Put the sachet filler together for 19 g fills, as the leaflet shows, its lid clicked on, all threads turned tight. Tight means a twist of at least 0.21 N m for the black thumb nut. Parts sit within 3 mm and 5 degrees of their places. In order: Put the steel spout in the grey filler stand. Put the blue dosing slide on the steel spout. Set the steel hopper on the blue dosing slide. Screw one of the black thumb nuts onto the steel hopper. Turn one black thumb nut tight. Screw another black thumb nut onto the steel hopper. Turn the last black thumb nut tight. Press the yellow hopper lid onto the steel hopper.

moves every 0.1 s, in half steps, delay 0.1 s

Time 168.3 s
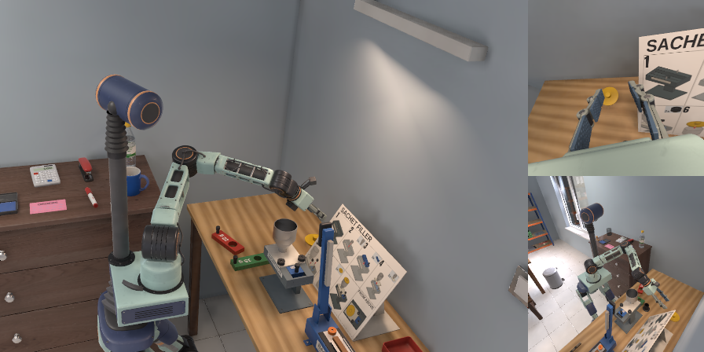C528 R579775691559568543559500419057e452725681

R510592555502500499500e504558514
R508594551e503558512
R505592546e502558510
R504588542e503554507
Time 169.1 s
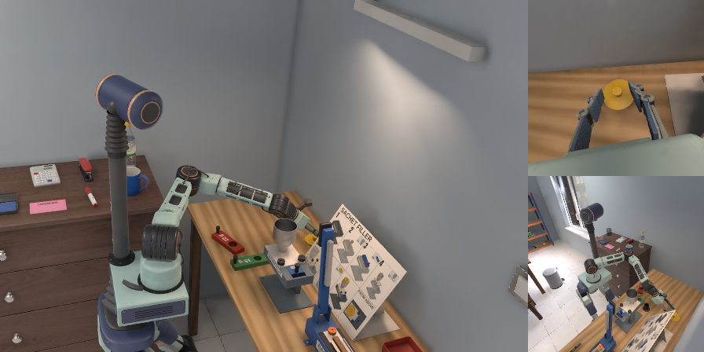C528 R582809710560567544559500419057e453747685

hold
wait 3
R501500502
hold
R500500500
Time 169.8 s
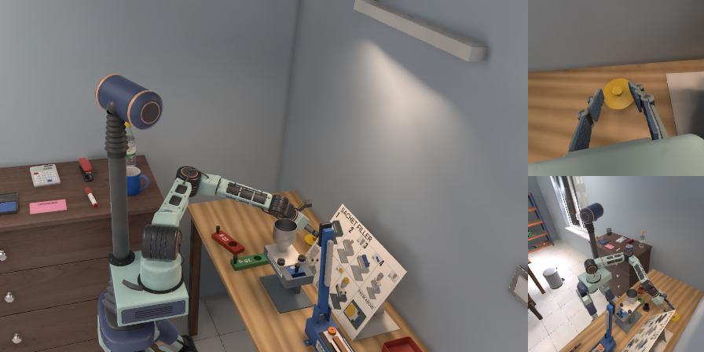C528 R582809710560567544559500419057e453748685

hold
R500502500
R507518506
R514534511500500500486
R517536512
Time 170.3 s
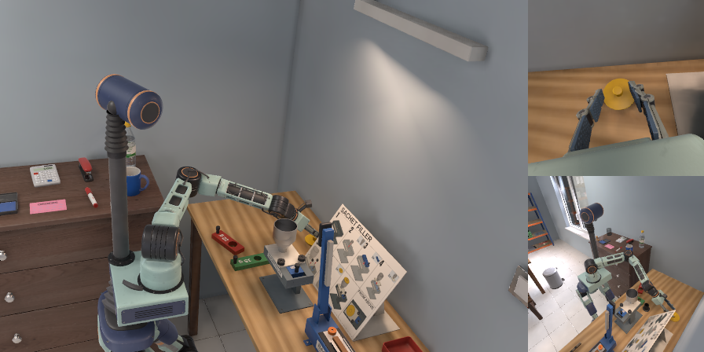C528 R583811711560567544559500419057e454748685

R516530510e515526500
R509520505
hold
hold
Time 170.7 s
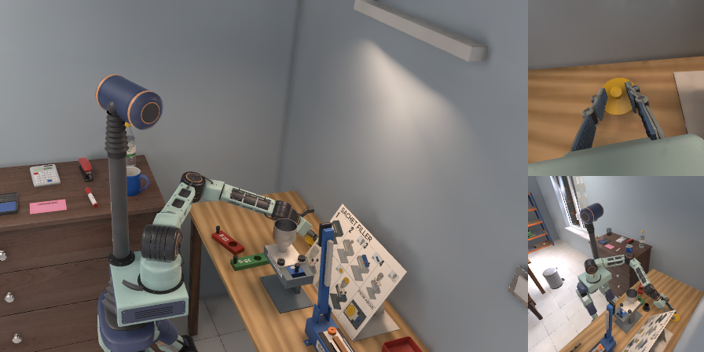C528 R586817713560567544559500419043e457753684

hold
R500502500500500500469
hold
hold
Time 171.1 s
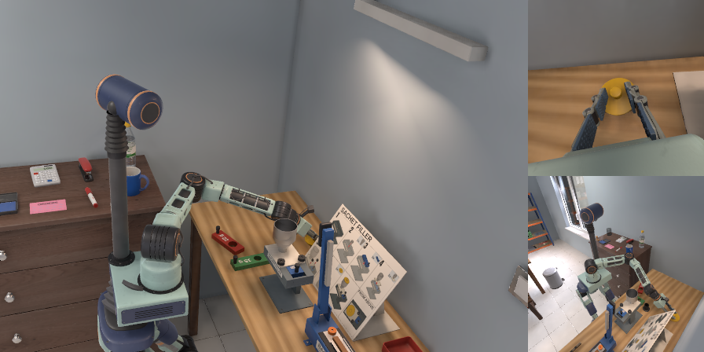C528 R586817713560567544559500419035e457753684

hold
hold
hold
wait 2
R500482500
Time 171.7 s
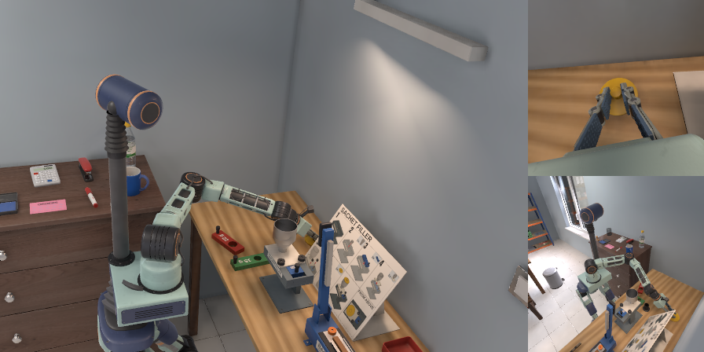C528 R586818713560567544559500419023e457753684

R500462500
R497432499500498500500e491462500
R492414497e488452499
R488404492500496500500e483442497
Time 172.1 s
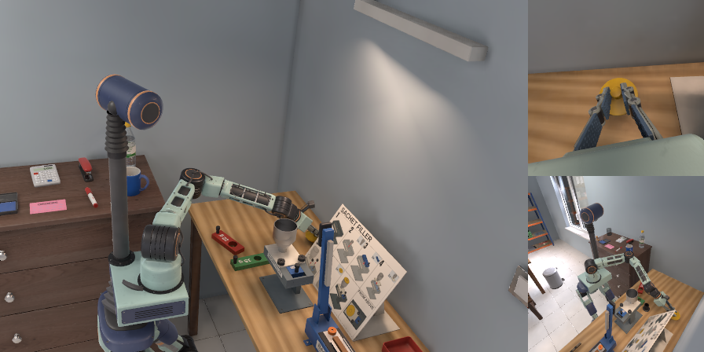C528 R585809713560567544560500420023e457748684

R485402487500496500500e484440494
R483404481500496500500e485440491
R479406474500494500500e484442490
R474406468500494500500e483442488
